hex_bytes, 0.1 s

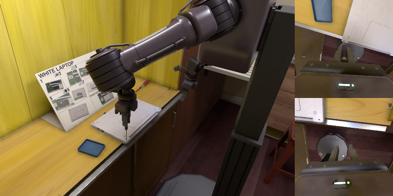R 232 659 1064, -16 99 6, 38 0 92, 32. L -60 617 772, 1 100 -1, 37 0 93, 15. Base. Camera 1501, 3 54 84, 100 -5 0

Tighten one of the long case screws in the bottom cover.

800800800800800800B5C7F68018007F97FCA6EFFC800800800
